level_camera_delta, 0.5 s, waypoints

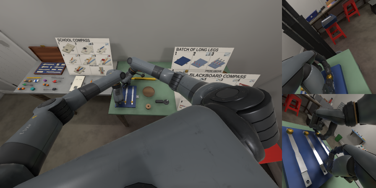R -126 675 442, -12 99 -8, -84 -14 -52, 0, tips 35 77 94, 30 110 121, 6 40 65, -13 38 59. L -169 672 295, 0 100 0, -25 0 97, 3, tips 17 -32 107, 25 -57 109, 6 -45 64, -14 -43 57. Base. Head -24 61. Camera 696, 0 88 48, 100 0 0

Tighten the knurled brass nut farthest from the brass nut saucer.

R500502500500500499500t500500500i500498501m500499500r500500500 L498501498500572501497t501495498i500506496m500500500r500500500 B500500500
